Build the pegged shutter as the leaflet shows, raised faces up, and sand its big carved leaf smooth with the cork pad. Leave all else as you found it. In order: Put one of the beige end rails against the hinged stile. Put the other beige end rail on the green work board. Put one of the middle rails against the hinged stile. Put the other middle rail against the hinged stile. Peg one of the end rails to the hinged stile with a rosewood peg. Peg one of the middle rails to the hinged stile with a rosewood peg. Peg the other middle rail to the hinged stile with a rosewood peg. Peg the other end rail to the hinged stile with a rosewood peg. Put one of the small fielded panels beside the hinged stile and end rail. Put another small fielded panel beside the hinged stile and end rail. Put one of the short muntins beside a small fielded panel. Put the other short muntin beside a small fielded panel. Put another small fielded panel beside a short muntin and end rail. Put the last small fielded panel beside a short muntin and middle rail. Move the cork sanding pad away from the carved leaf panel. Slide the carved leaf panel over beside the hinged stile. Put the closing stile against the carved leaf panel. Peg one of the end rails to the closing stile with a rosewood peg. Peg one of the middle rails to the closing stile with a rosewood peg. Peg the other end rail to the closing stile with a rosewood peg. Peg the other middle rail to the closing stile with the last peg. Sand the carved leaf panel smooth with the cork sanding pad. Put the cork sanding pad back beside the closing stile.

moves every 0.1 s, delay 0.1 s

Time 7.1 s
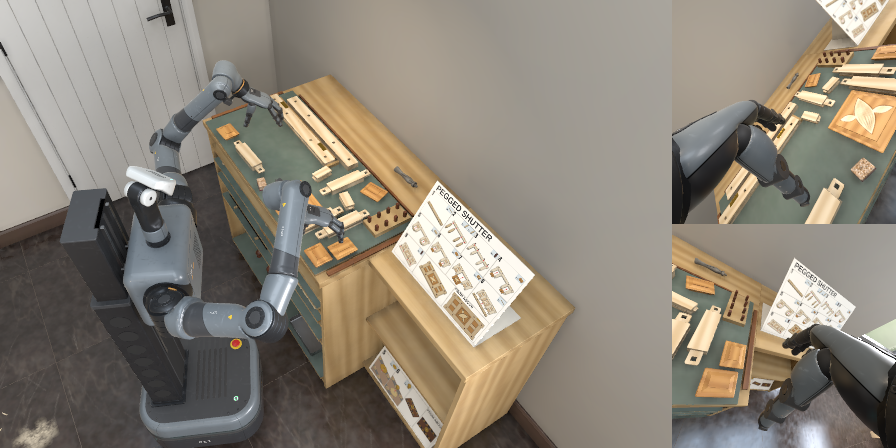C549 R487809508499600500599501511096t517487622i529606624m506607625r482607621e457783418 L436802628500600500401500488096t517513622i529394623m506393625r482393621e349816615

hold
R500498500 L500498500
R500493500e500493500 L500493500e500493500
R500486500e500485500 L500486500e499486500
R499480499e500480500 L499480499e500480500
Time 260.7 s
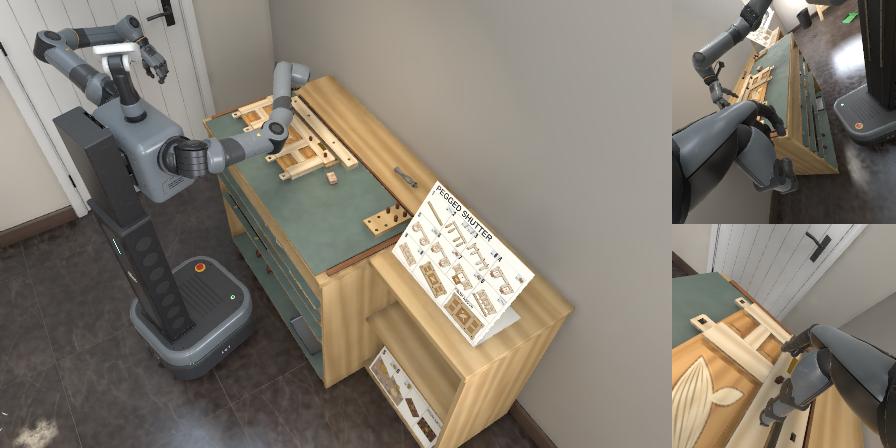C549 R447840702500600498440501580093t516491623i528598626m506603625r487540567e447793598 L320820718500600499417501556020t517479607i526428609m506456575r487460567e257750665

hold
hold
hold
R506500496500508500500t500506501i500501499m500497500
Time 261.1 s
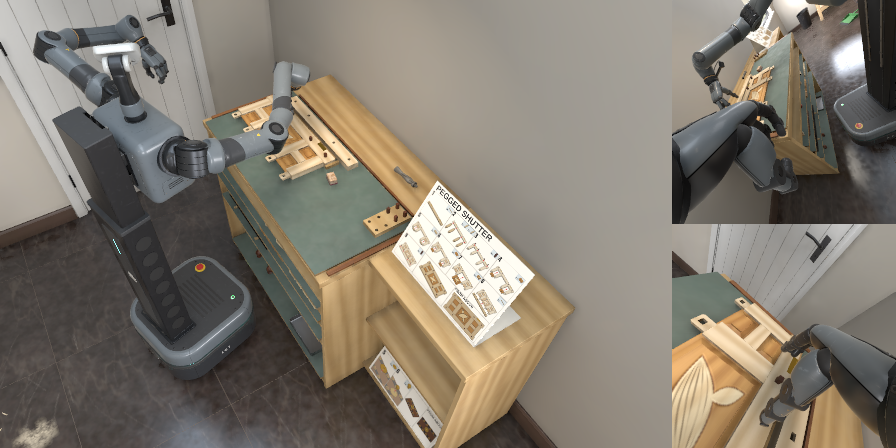C549 R447840702500600498440501580093t516491623i528598626m506603625r487540567e447793598 L320820718500600499417501556020t517479607i526428609m506456575r487460567e257750665

R512501493500516500500t500511501i500496499m500492500
R515501491500519500500t500513501i499493499m500489500
R515501491501519500500t500510500m500488500
R515502492501518500500t500509500i499493499m500488500
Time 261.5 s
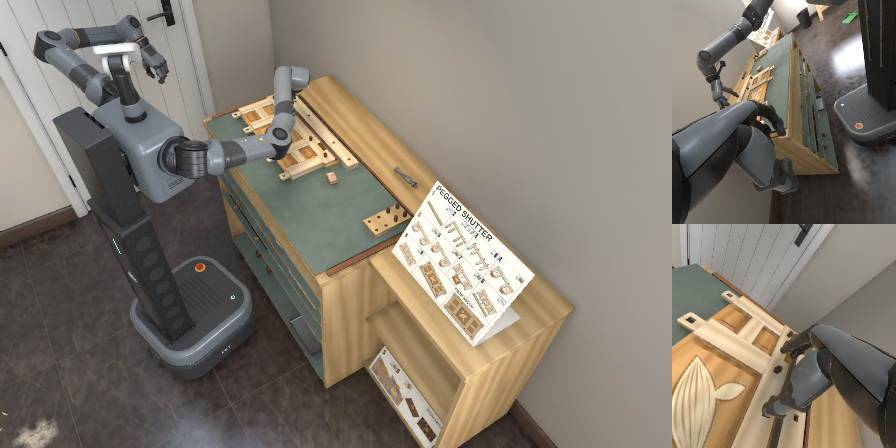C549 R451840699500600498456502590077t517501624i528593626m506595625r487540567e451795592 L320820718500600499417501556020t517479607i526428609m506456575r487460567e257750665

R514502492500518500500t500499500i500501500m500499500
R514501492500519500500t501509500i500496500m500496499r500500498
R514501492500519500500t500501500m500497500r500501500
R514501492500518500500t500501499i500497499r500500501
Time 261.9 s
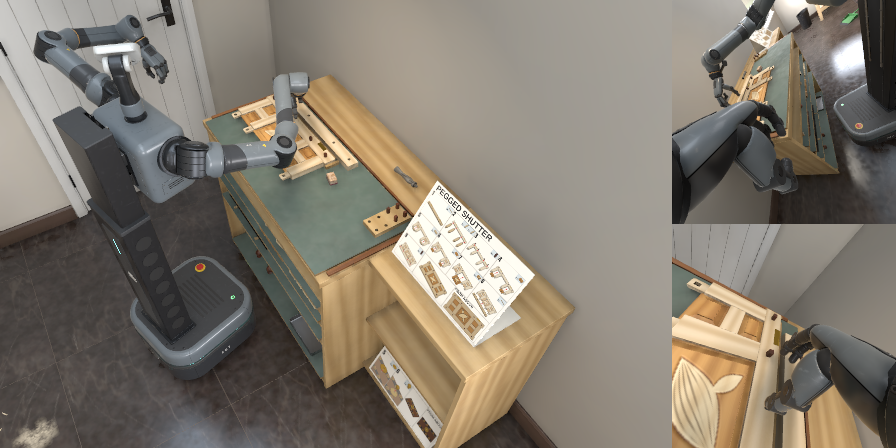C549 R457841696500600499483501598065t517507624i527589625m506587625r487540566e455797584 L320820718500600499417501556020t517479607i526428609m506456575r487460567e257750665

R515501492500518500500t500499499i500497499r500500501
R515501492500519500500t500507499i500497500m500496499r500500499
R514501492500519499500t500501500i500498500m500500499r500500499
R514501492500518499500m500501500e503501492
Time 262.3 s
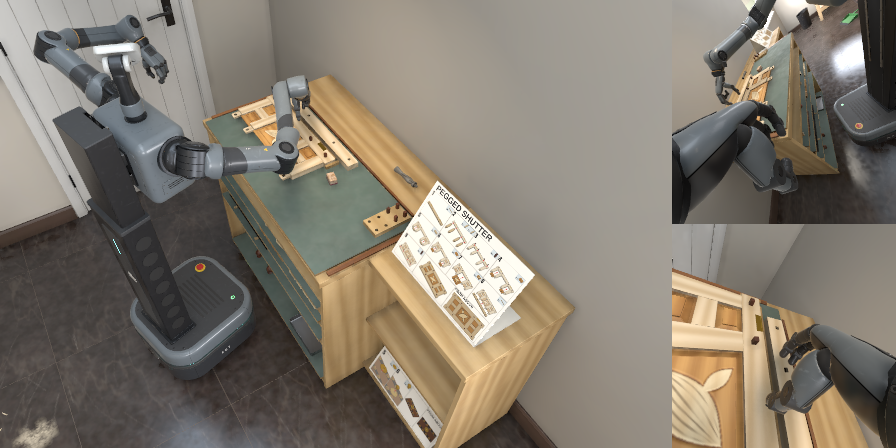C549 R464841693499600499511501599056t517511623i527584624m506583625r487540567e456799579 L320820718500600499417501556020t517479607i526428609m506456575r487460567e257750665

R515502492500519500500r500500501e502500494
R514501492500519500500
R514501492500519500500
R515501493500518500500
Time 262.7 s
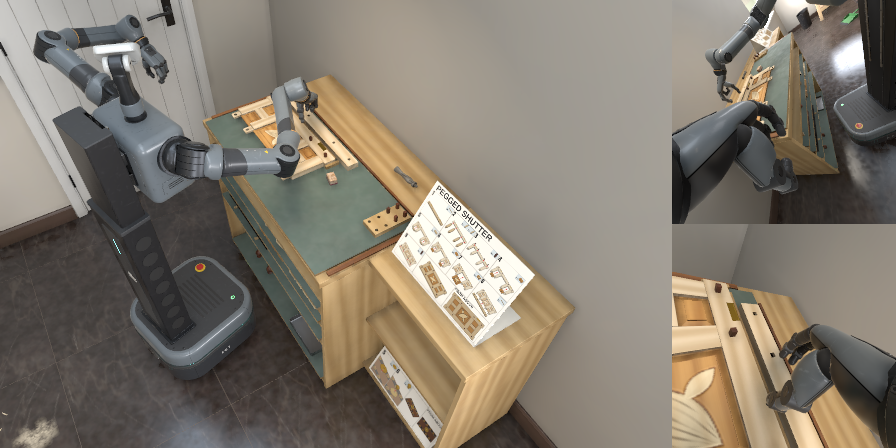C549 R470842689500600499538501592056t517510624i527583624m506583624r487540567e457800577 L320820718500600500417500556020t517479607i526428609m506456575r487460567e257750665

R515501492500518500500
R514502492500519499500
R514502492500519499500
R514501492500519500500
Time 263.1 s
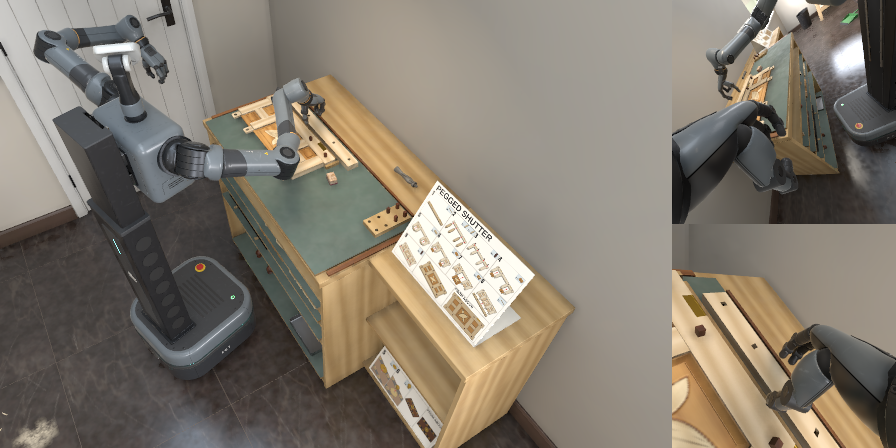C549 R477842686500600499562501578057t517510624i527583624m506583625r487540567e457801576 L320820718500600499417500556020t517479607i526428609m506456575r487460567e257750665

R514501492500518500500
R513504493500517499500
R512506494500515499500
R507505496500509500500
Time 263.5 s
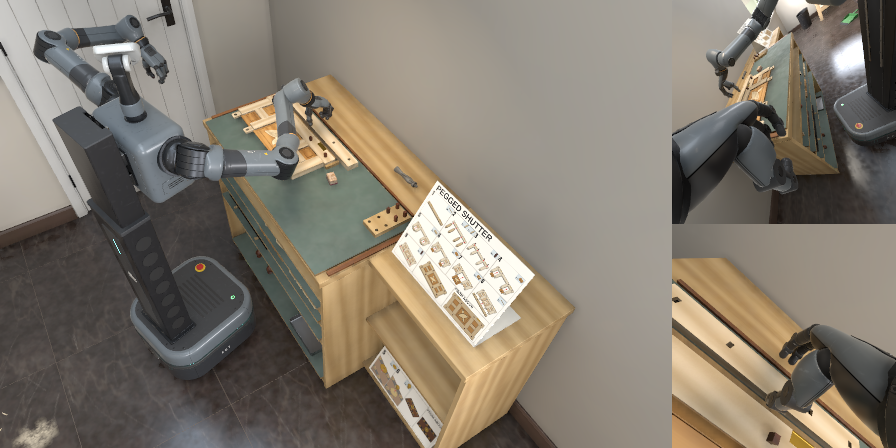C549 R483843683500600500581500559057t517510624i527583624m506583625r487540567e456803577 L320820718500600500417500556020t517479607i526428609m506456575r487460567e257750665

hold
hold
hold
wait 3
R503508504504500494500
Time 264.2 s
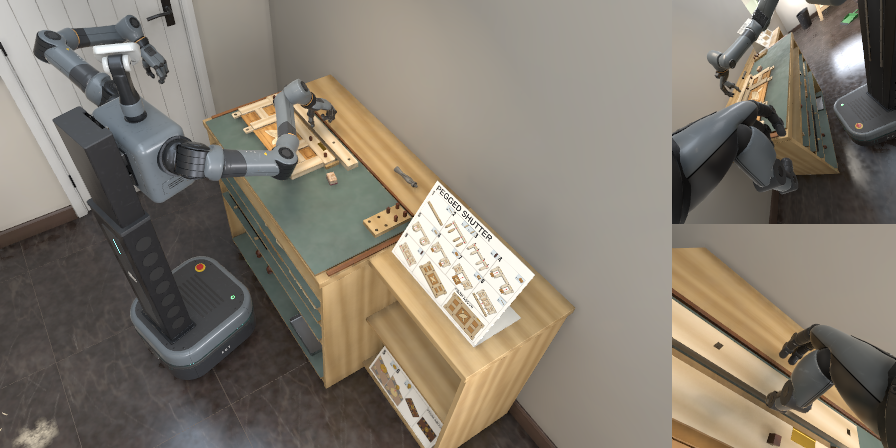C549 R484844682500600500585500552057t517510624i527583624m506583625r487540567e455803578 L320820718500600500417500556020t517479607i526428609m506456575r487460567e257750665

R506515507507500488500e499508495
R504517505505499491500
R502513502
R500509500
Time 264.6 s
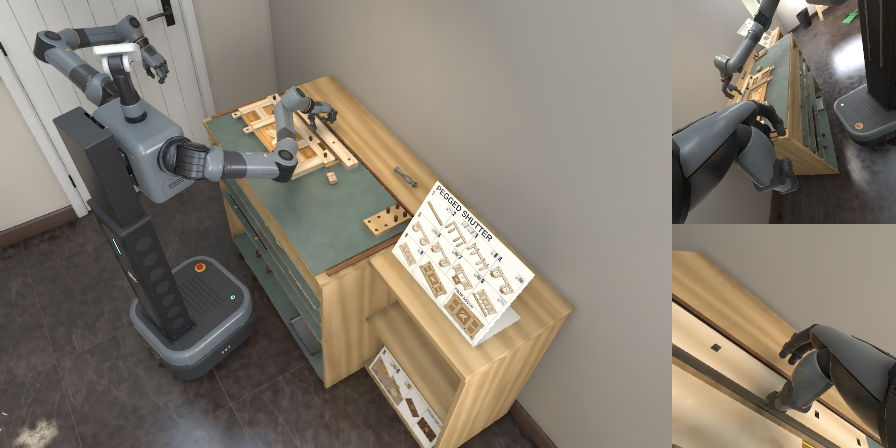C549 R486849684511599506585488552057t517510624i527583624m506583625r487540567e455806577 L320820718500600499417500556020t517479607i526428609m506456575r487460567e257750665

R500505500
hold
R502504500
R505504502
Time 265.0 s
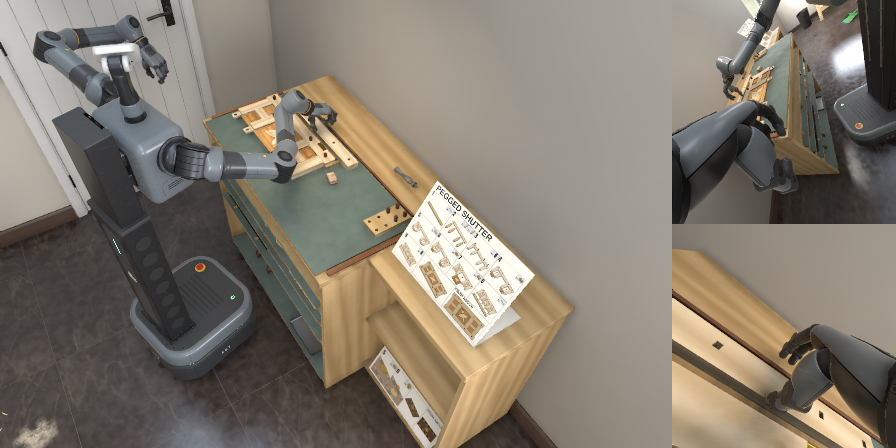C549 R486851684511599506584487552056t516511623i527583624m506583625r487540567e454806577 L320820718500600500417501556020t517479607i526428609m506456575r487460567e257750665

R509504504
R511504505
R511504506
R509504504t501506500
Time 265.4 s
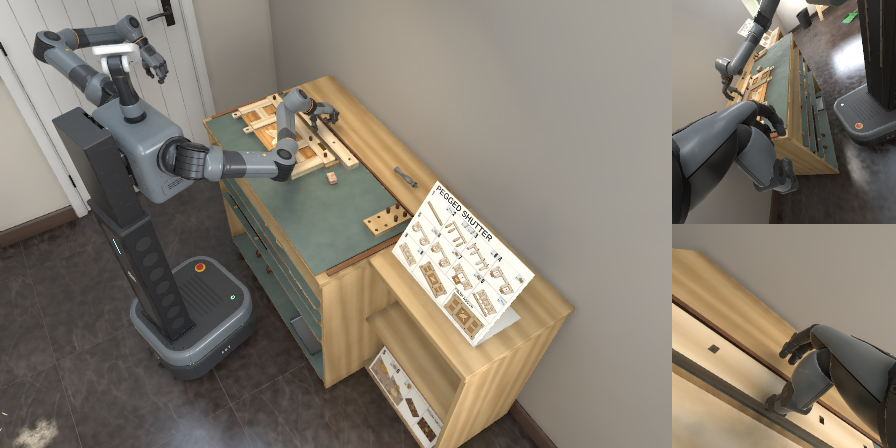C549 R489851686511599506584488552062t516505623i527583624m506583625r487540567e454806579 L320820718500600500417501556020t517479607i526428609m506456575r487460567e257750665

R504504501t501507500
R499503498t502508500
R496502496500501500500t502509500
R496497496496501506500
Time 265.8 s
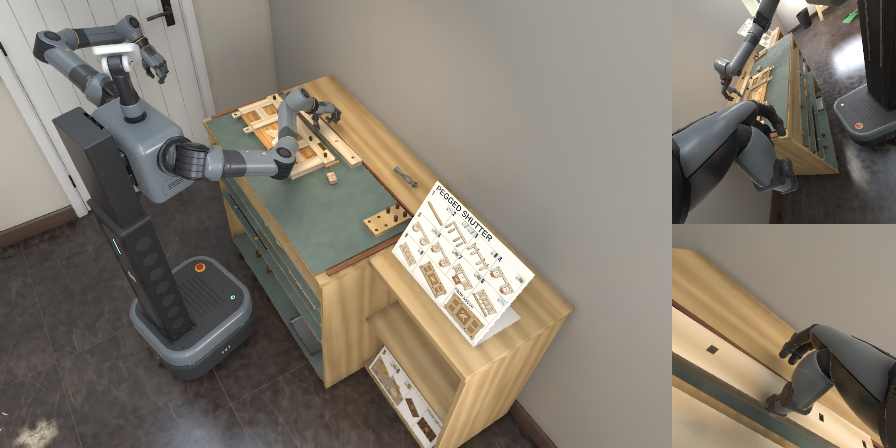C549 R490851687511599506584488552060t516507623i527583624m506583625r487540567e453805580 L320820718500600500417501556020t517479607i526428609m506456575r487460567e257750665

R495492496493500511500t501506501
R495492498495500508500t500500501
R498496499498500503500t499497500
Rt499496500
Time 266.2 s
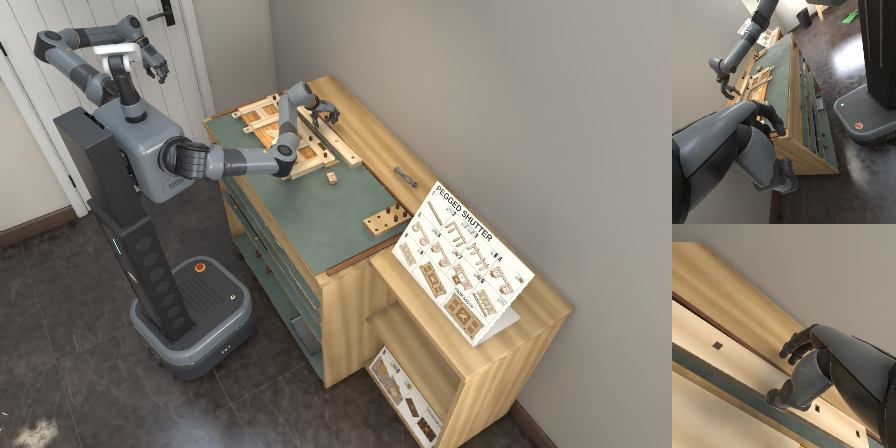C549 R488849685500600499585500552053t518514624i527583624m506583625r487540567e454803581 L320820718500600499417500556020t517479607i526428609m506456575r487460567e257750665

hold
hold
hold
hold
R499505499501498500500
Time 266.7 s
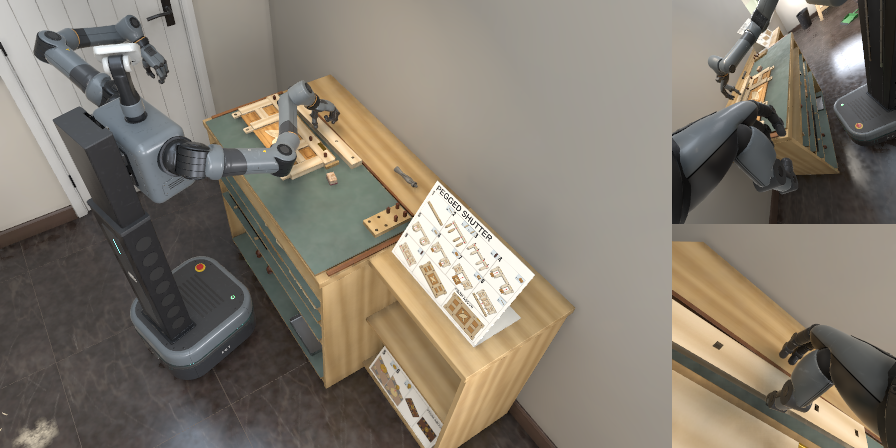C549 R488849685500600499585501552057t517510624i527583624m506583625r487540567e454803582 L320820718500600500417500556020t517479607i526428609m506456575r487460567e257750665

R498511499501497500500
R499516499
R500516500
R500515500
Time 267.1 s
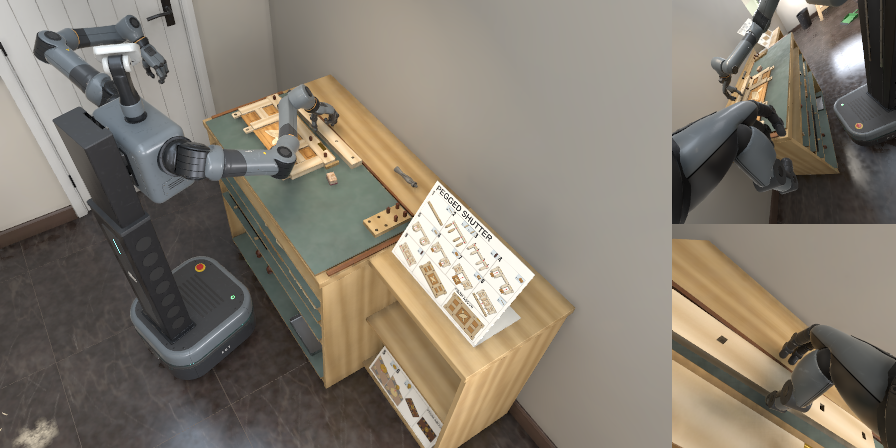C549 R487852684500600500584500555057t517510624i527583624m506583625r487540567e453805581 L320820718500600500417500556020t517479607i526428609m506456575r487460567e257750665

R499510500
R500505500
hold
hold
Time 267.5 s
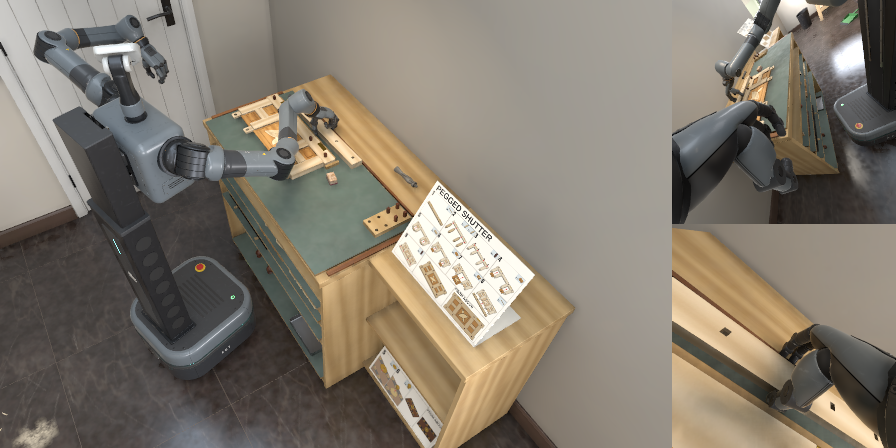C549 R487857685500600500584501554056t517511624i527583624m506583625r487540567e452807581 L320820718500600500417500556020t517479607i526428609m506456575r487460567e257750665

Rt500498499
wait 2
Rt500499500i499495500m500495500
Rt500500501
Ri500495500m500495500
Ri500495500m500495500
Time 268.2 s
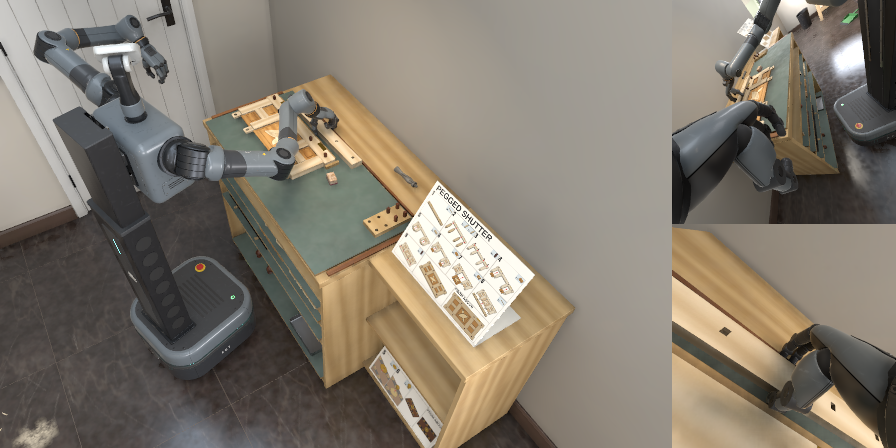C549 R487857685500600500584501554052t517511623i527580624m506580625r487540567e452807581 L320820718500600499417500556020t517479607i526428609m506456575r487460567e257750665

Ri500495500m500495500
Ri500495500m500495500
Ri500496500m500495500
Ri500496500m500495500
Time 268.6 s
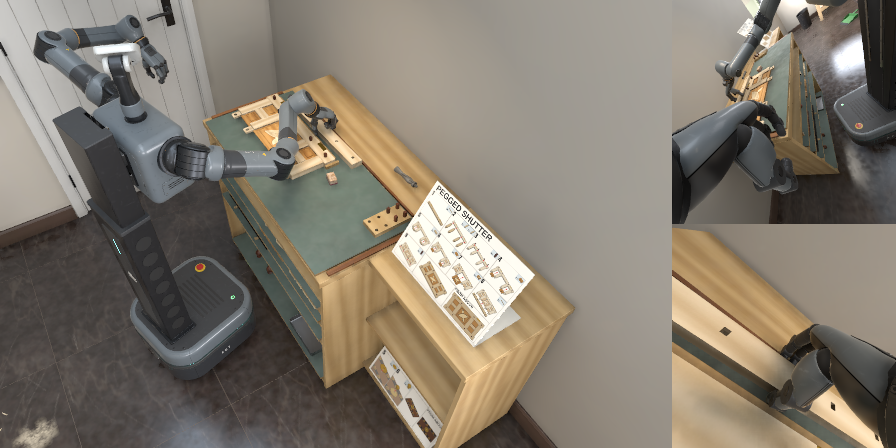C549 R487857685500600500584501555046t517511624i526574624m506574625r487540567e452807581 L320820718500600500417500556020t517479607i526428609m506456575r487460567e257750665

Rt500507499i500498500m500498499r500500499
Rt501520497i499493498m500493497r500500497
Rt502532493i499488497m500488495
Rt503533492i499485496m500486495r500500497
Rt503534492i499483496m500484495r500500497
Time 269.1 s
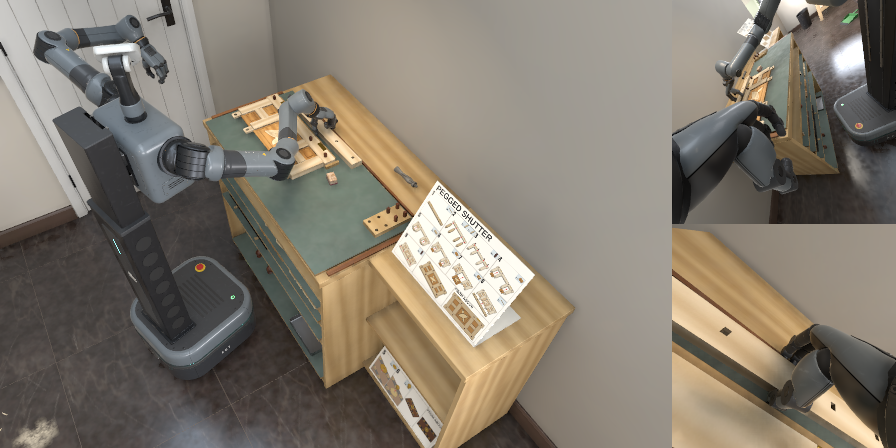C549 R487857685500600500584500555042t516514623i526572624m506572624r487540565e452807581 L320820718500600500417500556020t517479607i526428609m506456575r487460567e257750665

Rm500483495r500500497
R500497500r500500497e502495499
R500490500t504534491r500500497
R499476499
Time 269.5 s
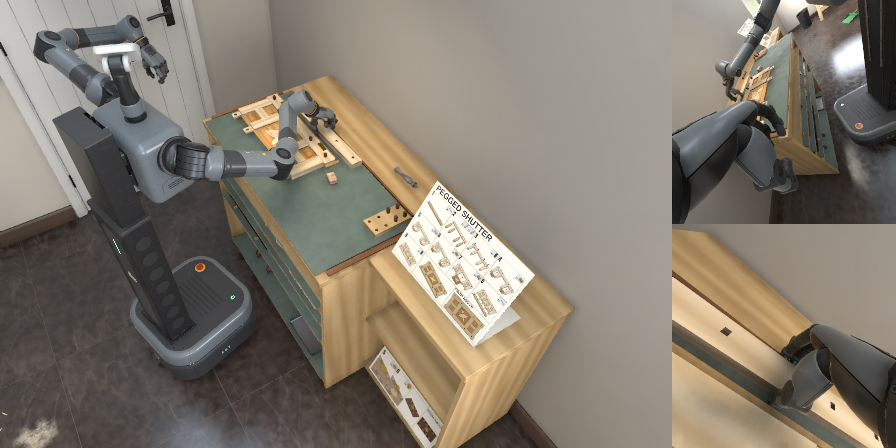C549 R487857685500600500584500554040t516514624i526571624m506571624r487541561e453806581 L320820718500600500417500556020t517479607i526428609m506456575r487460567e257750665

R496462498r500501497
R484461494
R467474489
R456489484r500501499e504505484
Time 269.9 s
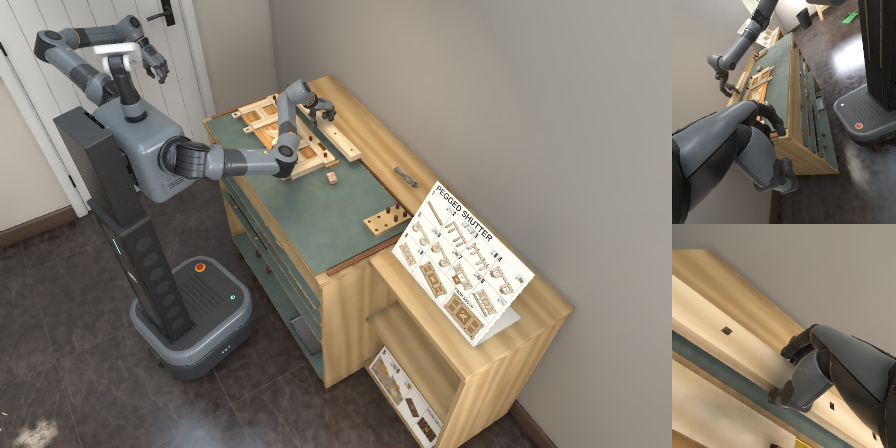C549 R484844684500600500584500554040t516515623i526571624m506571624r487541557e455802579 L320820718500600499417501556020t517479607i526428609m506456575r487460567e257750665

R452497482e502508486
R451499481499501501500e500509488
R451500482e498510492
R450500482500501500500e497510494
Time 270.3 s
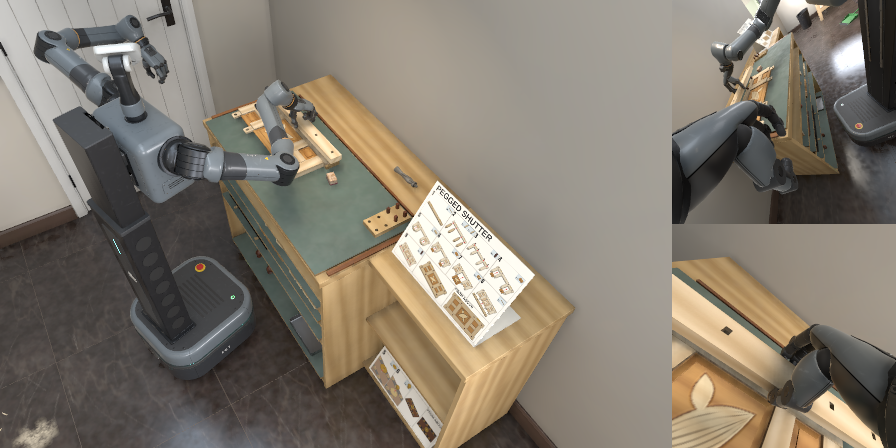C549 R465842676500600500584500554040t516515623i526571624m506571624r486542557e456806572 L320820718500600499417501556020t517479607i526428609m506456575r487460567e257750665

R450500482e496510497
R450499482e494511500
R451499482499501501500e493511503
R450500482e492511506
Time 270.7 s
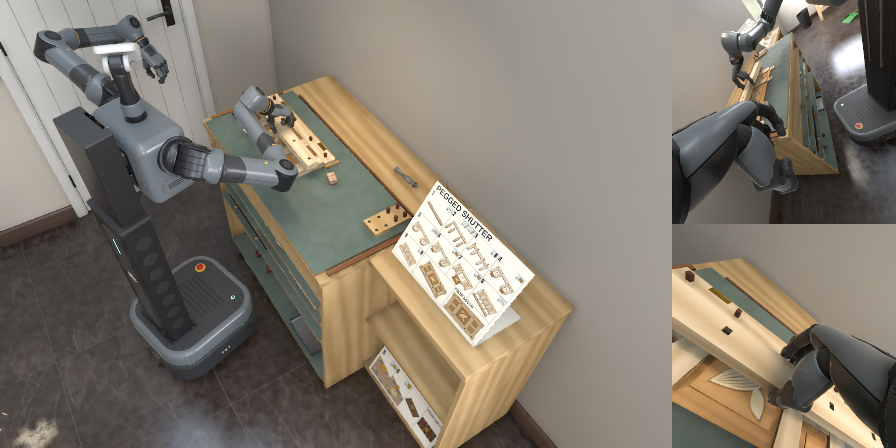C549 R444841668500600500585499553040t516515623i526571624m506571624r486542557e455810570 L320820718500600499417501556020t517479607i526428609m506456575r487460567e257750665

R450500482e490512508
R451502482499500500500e488513510
R453504483e487513511
R463511487e489512508
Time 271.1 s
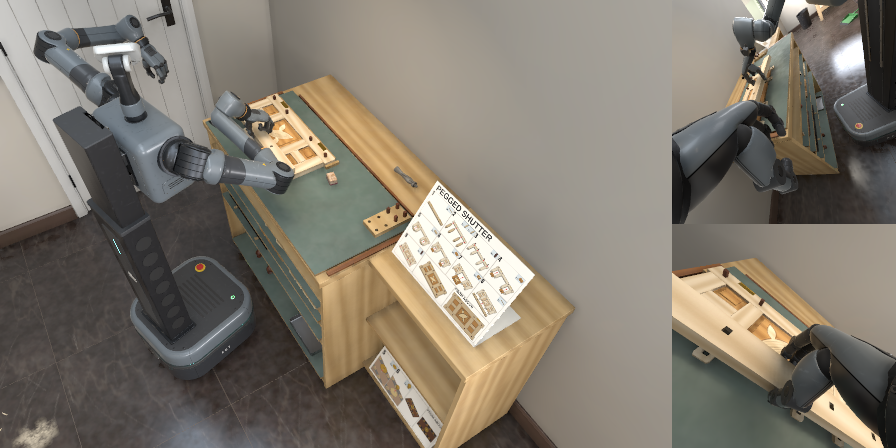C549 R423842660500600500585500552040t516515623i526571624m506571624r486542557e451815573 L320820718500600499417500556020t517479607i526428609m506456575r487460567e257750665

R481521493e493510500
R494521497e496507496
R499511499e498503498
hold
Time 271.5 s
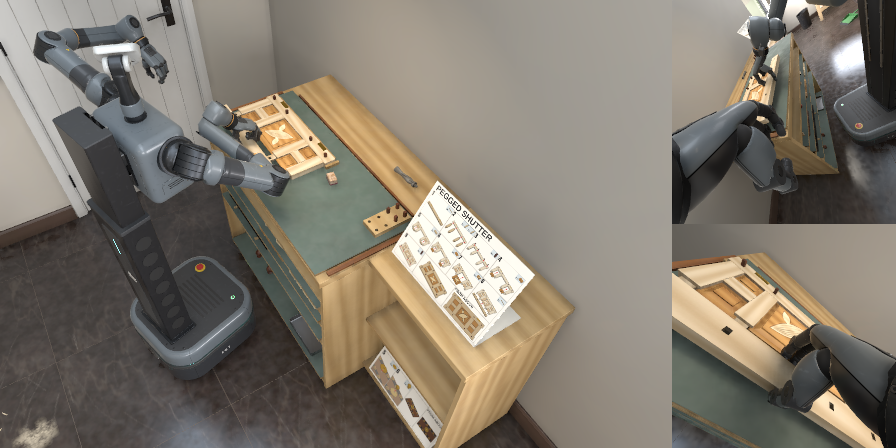C549 R413849656500600499585500552040t516515623i526571624m506571624r486542557e447820573 L320820718500600499417501556020t517479607i526428609m506456575r487460567e257750665

R500499500500501500500
hold
hold
hold
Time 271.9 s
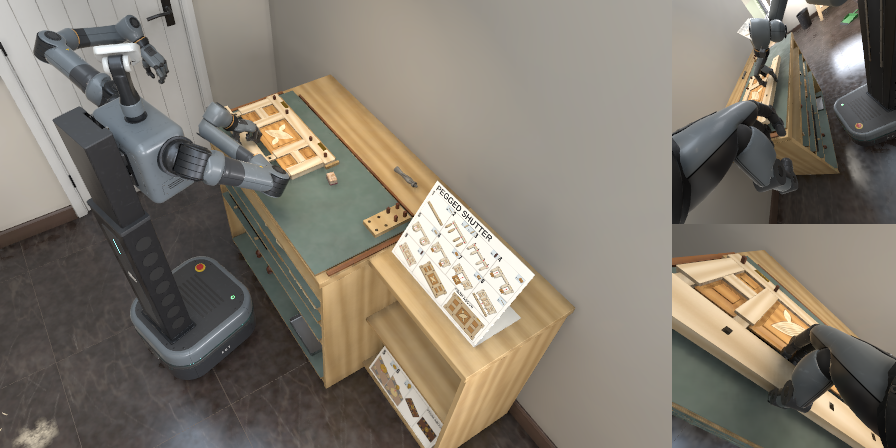C549 R413850656500600499586500552040t516515623i526571624m506571624r486542557e447820574 L320820718500600499417501556020t517479607i526428609m506456575r487460567e257750665

hold
R499498500
hold
hold
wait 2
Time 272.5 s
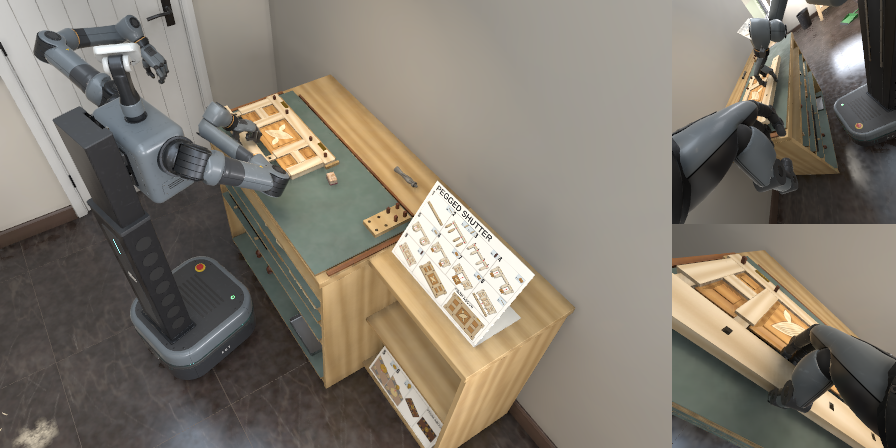C549 R413850656500600499586500552040t516515623i526571624m506571624r486542557e447820574 L320820718500600499417500556020t517479607i526428609m506456575r487460567e257750665

hold
R499504501501499498500
R499510502501498496500
R499512501
R499511500500500499500
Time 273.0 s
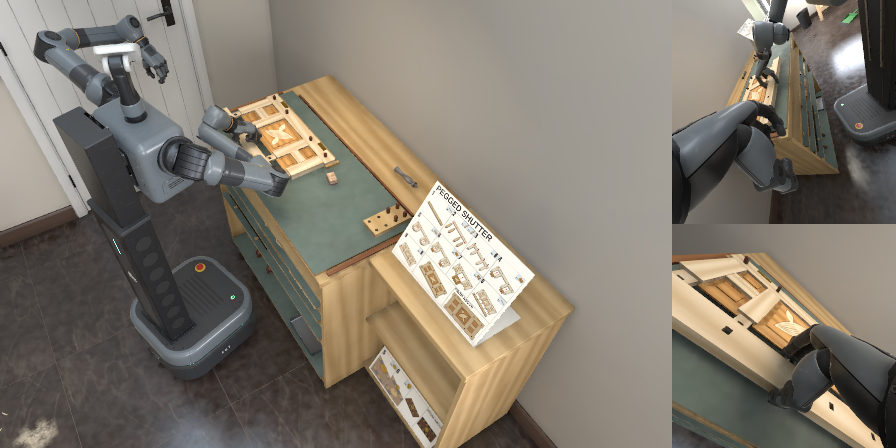C549 R413853657504600500585497553040t516515623i526571624m506571624r486542557e447820574 L320820718500600499417500556020t517479607i526428609m506456575r487460567e257750665

R499509500
R500505500
R502502500
R503500501
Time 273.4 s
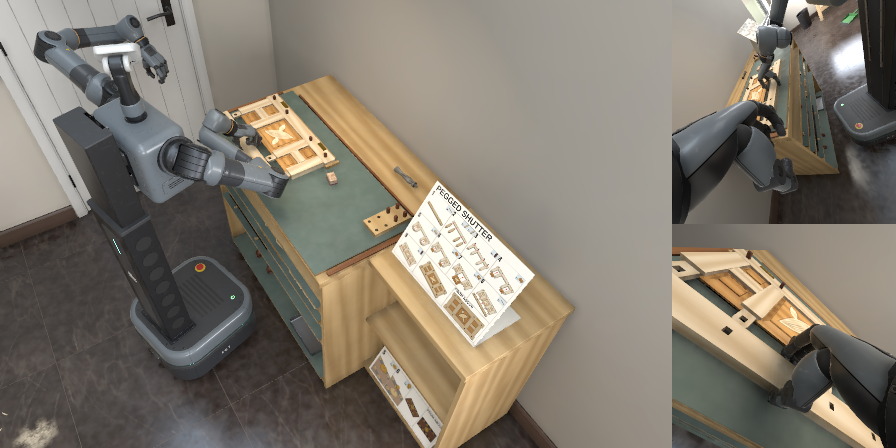C549 R413856657504600500585496553040t516515623i526571624m506571624r486542557e446821573 L320820718500600499417500556020t517479607i526428609m506456575r487460567e257750665

R505499502
R506499503
R506499504
R505499503
